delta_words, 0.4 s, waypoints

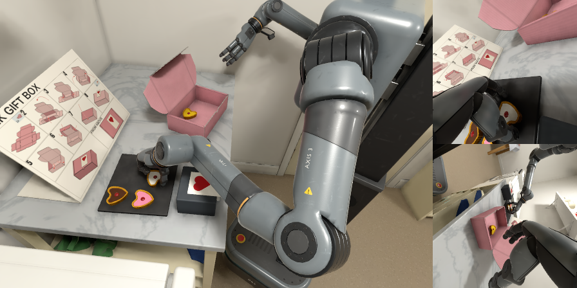R 86 456 978, -65 74 16, -23 1 -97, 83, tips 16 -3 124, 28 97 125, 6 97 125, -17 97 121. L -156 617 460, -10 99 -9, 70 0 -72, 66, tips 17 -6 124, 27 -88 125, 6 -88 124, -13 -40 67. Base. Camera 646, 4 71 70, 100 -6 0

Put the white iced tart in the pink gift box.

R up 1 tipaway 0 close 1t500500500i500500500m500500500r500499500 L away 1 tipaway 0 close 9t500495500i500505500m500505500r500500500 B500500500
